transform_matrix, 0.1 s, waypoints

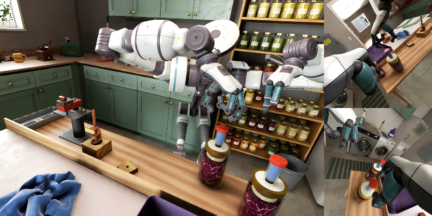R 706 -50 289, 1 2 -100, 77 64 2, 39, tips 21 17 144, 22 98 145, 9 55 87. L 626 141 296, 13 -9 -99, -78 61 -16, 0, tips 29 -55 100, 26 -59 153, 8 -54 93. Camera 1233 -229 532, -91 -4 -41, -7 100 7
right matrix: -0.638 0.770 0.014 0.706 0.770 0.638 0.021 -0.050 0.008 0.024 -1.000 0.289; gripper: 0.039; thumb: 0.021 0.017 0.144; index: 0.022 0.098 0.145; middle: 0.009 0.055 0.087
left matrix: -0.612 -0.780 0.128 0.626 -0.791 0.605 -0.092 0.141 -0.006 -0.157 -0.988 0.296; gripper: 0.000; thumb: 0.029 -0.055 0.100; index: 0.026 -0.059 0.153; middle: 0.008 -0.054 0.093

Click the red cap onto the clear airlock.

right matrix: -0.638 0.770 0.014 0.690 0.770 0.638 0.023 -0.065 0.009 0.026 -1.000 0.298; gripper: 0.041; thumb: 0.019 0.016 0.148; index: 0.021 0.100 0.149; middle: 0.009 0.055 0.092
left matrix: -0.612 -0.781 0.126 0.626 -0.791 0.606 -0.088 0.141 -0.007 -0.154 -0.988 0.296; thumb: 0.029 -0.055 0.099; index: 0.025 -0.059 0.154; middle: 0.009 -0.054 0.094
